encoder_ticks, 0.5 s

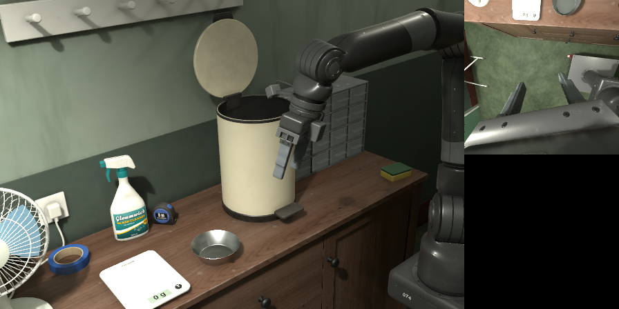R joints -38 -17 -47 106 -20 71 -115, 442 -172 401, 22 -16 -96, -92 -36 -16, 68. Camera 1051 482 842, -53 -74 -42, -80 60 -5
1612,1859,1511,3257,1820,2860,737,68

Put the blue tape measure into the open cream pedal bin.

1748,1914,1514,3333,1773,2667,1083,68
